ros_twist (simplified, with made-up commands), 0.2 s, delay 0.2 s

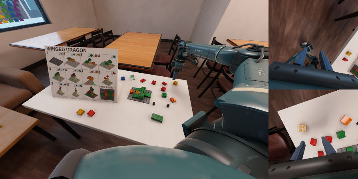R 446 -583 103, 0 1 -100, -65 76 1, 54. L 307 338 246, 0 0 -100, 82 -58 0, 40. Base. Head -30 44. Camera 101 -41 505, 63 -36 -69, -50 -87 0

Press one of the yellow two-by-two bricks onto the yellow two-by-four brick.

right_twist: {linear: {x: -0.002, y: -0.057, z: -0.084}, angular: {x: 0.00, y: 0.00, z: -0.37}}
right_gripper: {position: 0.054}
left_twist: {linear: {x: 0.000, y: 0.000, z: 0.000}, angular: {x: 0.00, y: 0.00, z: 0.00}}
left_gripper: {position: 0.040}
cmd_vel: {linear: {x: 0.000, y: 0.000}, angular: {z: 0.00}}
head: {pan: 0.00, tilt: 0.00}
